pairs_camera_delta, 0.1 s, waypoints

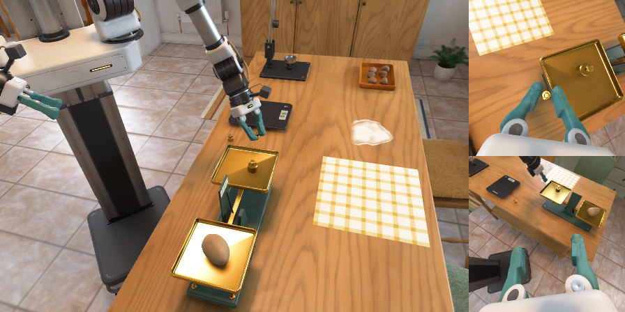R -389 -104 704, 79 35 50, 38 35 -85, 72. L 62 -62 894, 41 89 19, -78 45 -43, 13. Camera 719, -6 -75 -66

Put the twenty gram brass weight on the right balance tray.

R: position x=+0 y=+0 z=+0 rotation rx=-0.1 ry=+0.1 rz=+0.0 | L: position x=-30 y=+19 z=-29 rotation rx=+0.5 ry=+4.6 rz=+4.2 grip=-13
